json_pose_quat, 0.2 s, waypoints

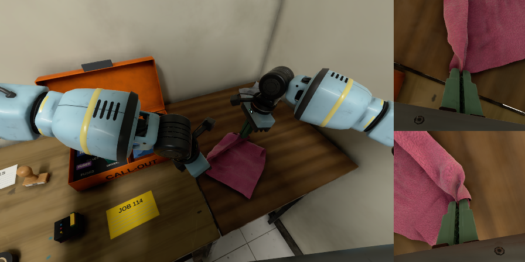R 568 -208 845, 2 21 -98, 99 12 4, 3. L 461 -46 848, 22 -30 -93, -89 -45 -7, 3. Base. Head -6 49. Camera 192 -8 1308, 66 -7 -75, -10 -100 0
{"right": {"position": [0.568, -0.208, 0.845], "rotation": [0.061, -0.657, -0.747, -0.084], "gripper": 0.003}, "left": {"position": [0.461, -0.046, 0.848], "rotation": [0.071, 0.832, -0.520, 0.177], "gripper": 0.003}, "base": [0.000, 0.000, 0.000], "head": [-0.099, 0.850]}

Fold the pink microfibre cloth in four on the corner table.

{"right": {"position": [0.570, -0.209, 0.845], "rotation": [0.057, -0.657, -0.746, -0.086]}, "left": {"position": [0.461, -0.045, 0.847], "rotation": [0.070, 0.833, -0.520, 0.175]}}
